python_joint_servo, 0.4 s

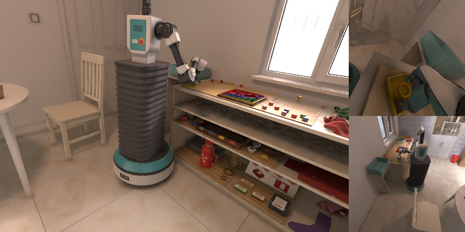R joints -2 28 119 53 -81 -35, 392 -243 829, 1 2 -100, 61 79 2, 33, tips 15 14 124, 15 80 126, 6 44 74, -10 40 66, -21 39 60. Torso joints 360. Base. Camera -1173 -866 1215, 82 41 -40, 47 -88 7
arm.servo_j([-0.031, 0.493, 2.069, 0.928, -1.414, -0.620])
arm.gripper.move(0.033)
arm.move_thumb(0.015, 0.014, 0.124)
arm.move_index(0.015, 0.080, 0.126)
arm.move_middle(0.006, 0.044, 0.074)
arm.move_ring(-0.010, 0.040, 0.066)
arm.move_little(-0.021, 0.039, 0.060)
torso.move(0.360)
base.move(0.000, 0.000, 0.000)

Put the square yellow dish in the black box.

arm.servo_j([-0.031, 0.485, 2.061, 0.921, -1.410, -0.629])
arm.gripper.move(0.025)
arm.move_thumb(0.016, 0.020, 0.124)
arm.move_index(0.015, 0.074, 0.126)
arm.move_little(-0.021, 0.040, 0.059)
